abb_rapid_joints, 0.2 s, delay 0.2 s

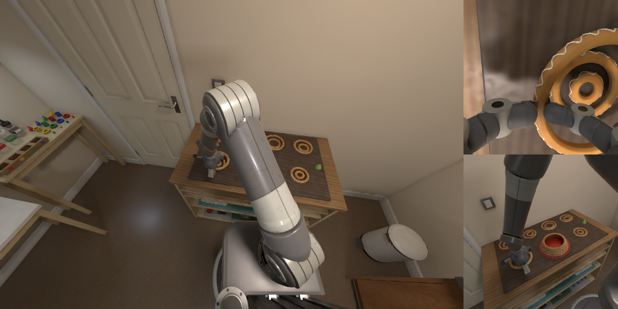R joints -35 40 -3 111 -15 26 43, 525 261 66, 14 -2 -99, 98 -16 15, 5, tips 0 -15 158, 30 99 175, 0 13 161, -30 96 175. Torso joints 860. Base. Camera 15 157 872, 61 0 -79, 0 -100 0
MoveAbsJ [-34.9,40.2,-3.3,111.3,-15.2,25.9,43.2], vmax, fine, tool0;
g_MoveTo 4.9;
Set_thumb [0.0,-15.5,157.8];
Set_index [30.3,98.6,175.3];
Set_middle [0.0,12.8,161.4];
Set_ring [-30.3,95.8,175.4];
Set_torso [860.4];
Set_base [0.0,0.0,0.0];

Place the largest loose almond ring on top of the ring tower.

MoveAbsJ [-35.7,34.1,-5.5,116.0,-16.5,25.8,43.2], vmax, fine, tool0;
g_MoveTo 0.0;
Set_thumb [0.0,-7.1,153.0];
Set_index [30.3,98.3,175.4];
Set_middle [0.0,-1.6,152.5];
Set_ring [-30.3,94.2,175.8];
Set_base [0.1,0.0,0.0];
